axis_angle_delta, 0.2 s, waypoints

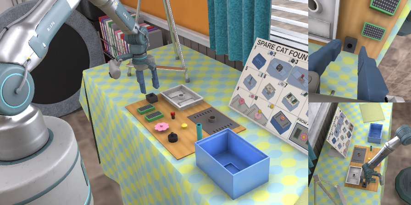R 574 340 75, -1 0 -100, -100 4 1, 46. Camera 42 -838 726, 38 79 -49, 86 -49 -13

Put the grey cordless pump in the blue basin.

position: 0.3 0.9 -1.8; rotation: 0.74 -0.47 0.49 0.7
